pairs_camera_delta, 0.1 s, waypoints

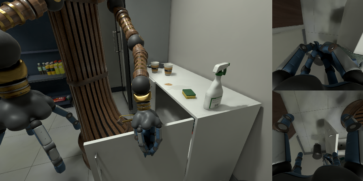R -279 167 396, 5 90 43, 61 -37 70, 195, tips 0 -110 179, 109 0 179, 0 109 179, -109 0 179. L 58 257 575, 13 99 7, -84 7 53, 5, tips 0 13 179, 13 0 179, 0 -12 179, -14 0 179. Camera 1282, -5 -90 -43

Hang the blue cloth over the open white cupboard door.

R: position x=+0 y=+0 z=+0 | L: position x=+0 y=+0 z=+0 grip=+74 thumb thumb_x=+0 thumb_y=+37 thumb_z=+0 index index_x=+39 index_y=+0 index_z=-1 middle middle_x=+0 middle_y=-41 middle_z=-1 ring ring_x=-39 ring_y=-1 ring_z=-1
